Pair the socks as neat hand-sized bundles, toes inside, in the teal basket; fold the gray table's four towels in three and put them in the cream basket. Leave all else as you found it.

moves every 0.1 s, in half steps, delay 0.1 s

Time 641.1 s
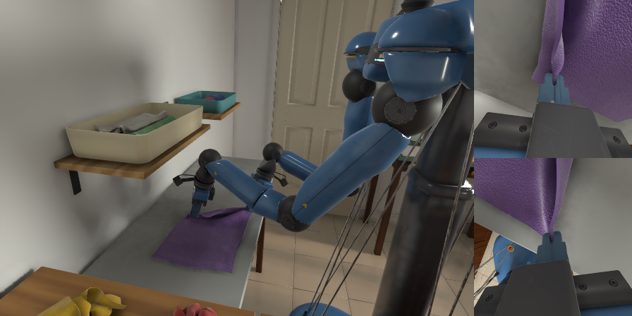C521 R516636467466593484456500590004e610613478 L467637455472595513514517402004e545601400

R501488510511482507500 L515488470512476499500
R499490510511482507500 L516490468512476499500
R497490510509482507500 L516490468512476499500
R497488510509482507500 L516488468512476499500
R497488510511482507500 L516488468512476499500
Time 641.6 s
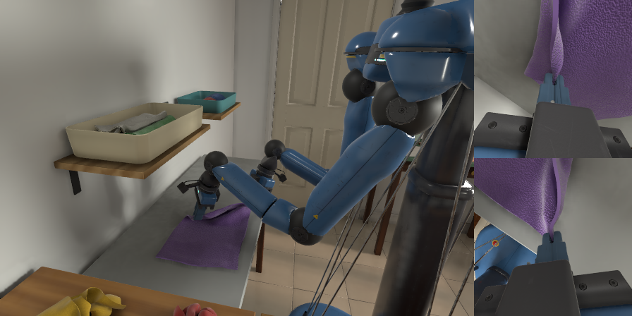C521 R516633469463592486442489580003e610613478 L471633446469594517535528411004e551606393

R497488508511482507500 L518490470510478499500
R497488506511482507500 L519490472510478501500
R497488506511482507500 L519490472512476501500
R495490505509482507500 L519490474512476499500
R494490503509482507500 L519490476510478499500
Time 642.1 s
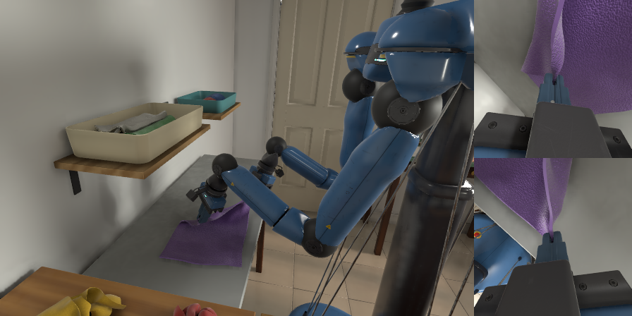C521 R515631471459591488431478569003e610613478 L475631439466592520552536423004e558609387

R492490503511482507500 L519490476512478497500
R490490501513482505500 L521490475514476496500
R488490501513480505500 L523490477514474496500
R486490502513480505500 L525490477513474494500
R484488502513480506500 L527490477513474494500
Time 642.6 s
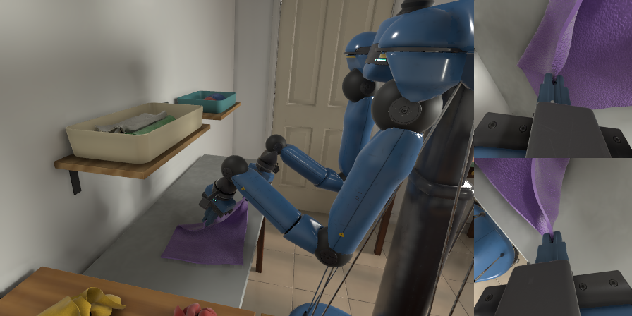C521 R512628472457590490421468553003e607613478 L481628432464590523569543441004e565612382

R484488500513478506500 L525490477513476494500
R484490500513480505500 L525490477514476496500
R482490502513482505500 L524490479514476496500
R484490502511482505500 L522492481512478497500
R486492500511482505500 L520492483510480497500
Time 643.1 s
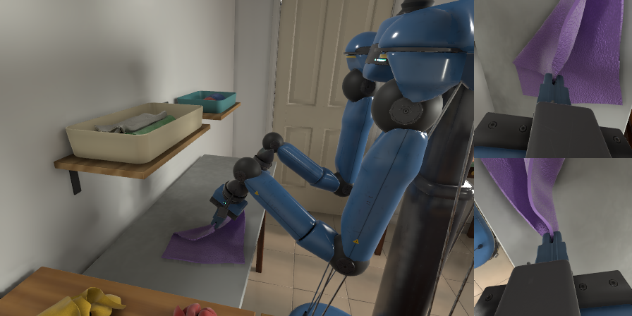C521 R507625472454588492415459533003e603613478 L488625426462589526582546465004e573613377

R486494500508486503500 L518494486510482497500
R488494499506490503500 L515494488508486497500
R492496501506492503500 L511496491506490497500
R496498500504494502500 L505498495504494498500
R498498500
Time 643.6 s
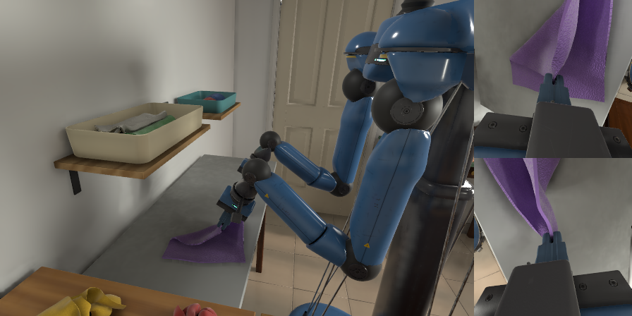C521 R504624472452588493413454520003e601613478 L493624422461588527587545480004e577613375

L502500500500498500500
hold
hold
hold
L500498500
R500494500 L500492500
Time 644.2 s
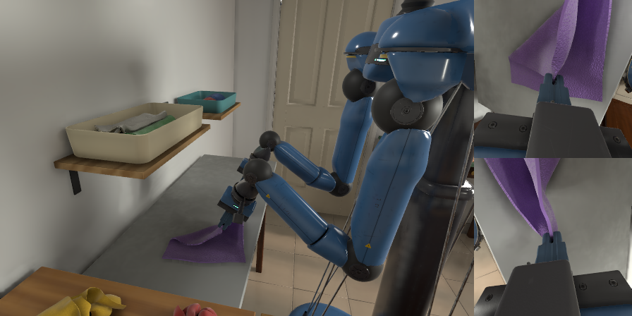C521 R504624472452588493413455520003e600613478 L493624422460588527587545480004e577613375

R500484500e500484500 L500484500e500484500
R500472500e502470500 L500474500e502470500
R500462500e502462500 L500464500e502462500
R502456500e498460500 L500456500e498460500
R500448500e494458499 L500446500e494458503
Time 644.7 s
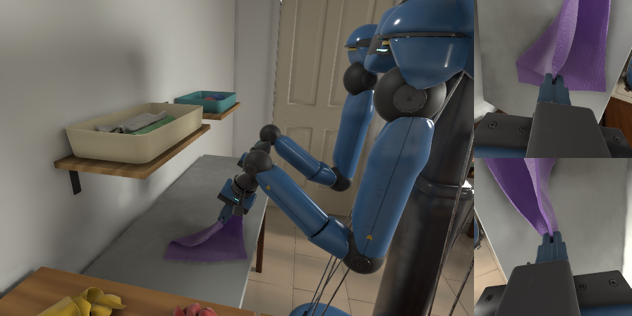C521 R504614472452588493413454520003e600606478 L493614422460588527587545480004e577606375

R500450500e494458501 L500448500e496458502
R500456500e498458500 L500456500e498458500
R500458500e500460500 L500460500e502460500
R500458500e500460500 L500460500e500460500
R500460500e502460500 L500462500e502460500
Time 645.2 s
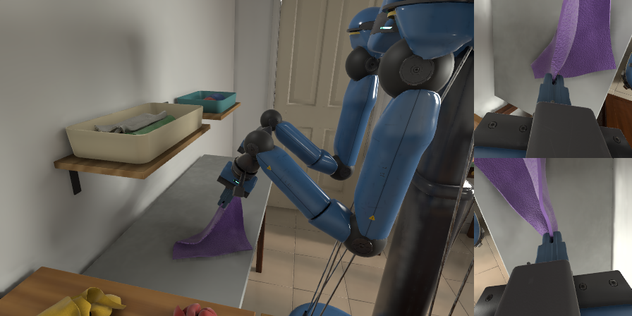C521 R504603472452588493413454520003e599594478 L493603422460588527587545480004e576594376

R500460500e502460500 L500460500e502460500
R500460500e500460500 L500458500e500460500
R500460500e502460500 L500460500e500460500
R502460498e502460500 L500460500e502460500
R502460498e500460500 L502458500e500460500
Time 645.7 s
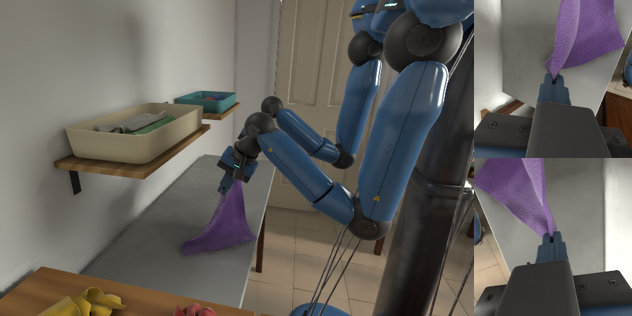C521 R504591472452588493413454520003e599583478 L493592422460588527587545480004e576583376

R500460500e500460500 L502458500e500460500
R500460500e500460500 L500460500e500460500
R500462500e502460500 L500462500e502460500
R500460500e500460500 L500460500e500460500
R500460500e500460500 L500462500e502460500
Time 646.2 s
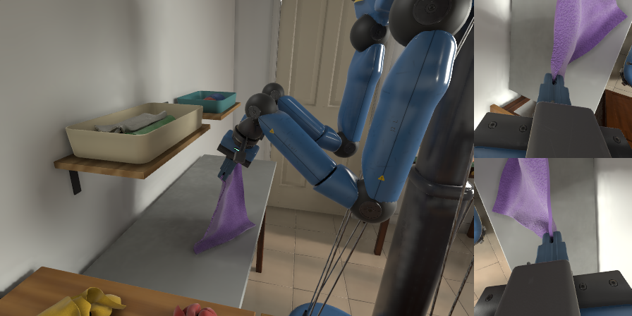C521 R504580472452588493413455520003e599572478 L493581422460588527587545480004e576572376

R500458500e500460500 L500460500e500460500
R500462500e502460500 L500462498e502460500
R500470500e506460501 L500468500e506460497
R502480500e508468501 L500480500e508468497
R502490500 L502490500
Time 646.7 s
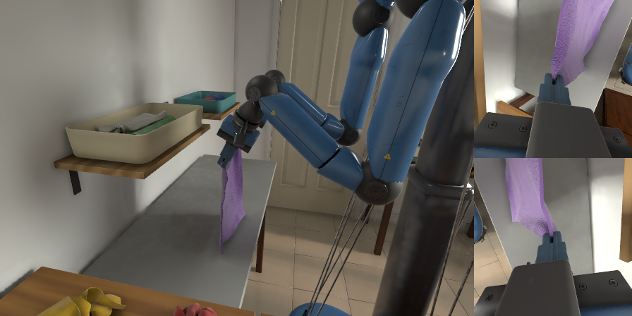C521 R504572472452588493413455520003e600561478 L493572422460588527587545480004e577561375

hold
L500498500
hold
hold
hold
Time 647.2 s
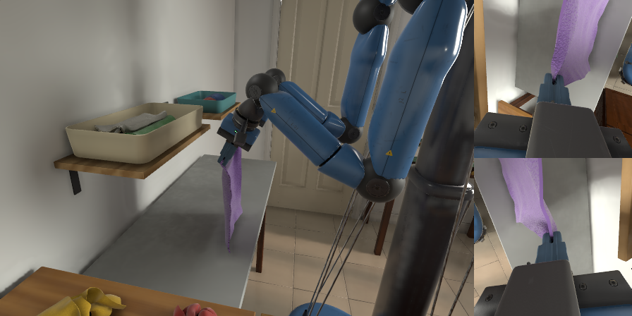C521 R504571472452588493413455520003e601561478 L493572422460588527587545480004e577561375

R500498500
hold
hold
hold
hold
